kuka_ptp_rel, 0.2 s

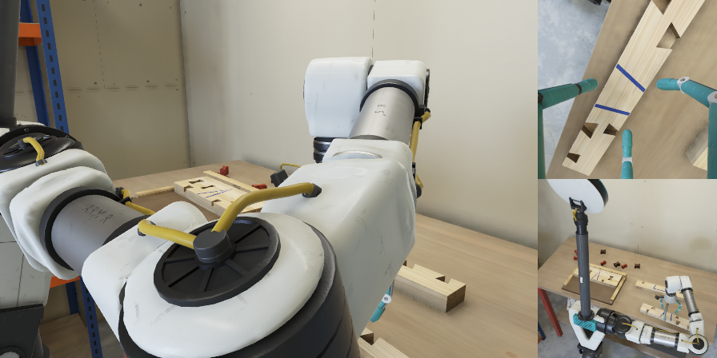R joints 117 90 -87 121 -81 105 -144, 387 -383 899, 0 0 -100, 100 -7 0, 93, tips 0 -53 200, 45 26 199, -46 26 199. Torso joints 198. Base. Camera 24 -739 1215, 56 78 -26, 81 -59 -2

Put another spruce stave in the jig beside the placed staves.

PTP_REL {A1 -1.27, A2 0.58, A3 -0.73, A4 0.59, A5 -1.07, A6 -1.72, A7 -0.24}
GRIP(92.4)
